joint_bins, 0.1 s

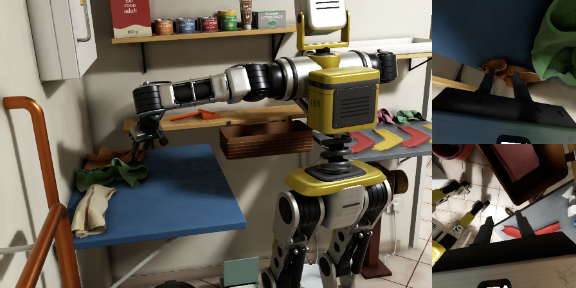R joints 77 45 -71 115 85 -102 9, 396 -167 162, 0 0 -100, 86 -52 0, 48. L joints 58 83 -78 99 51 -43 -126, 483 502 68, 58 21 -79, -33 94 0, 37. Torso joints 442. Base. Camera -1093 725 588, 90 -30 -31, -33 -94 -5

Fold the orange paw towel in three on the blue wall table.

128 128 128 128 128 128 128 110 127 124 128 123 128 130 127 79 128 128 128 128
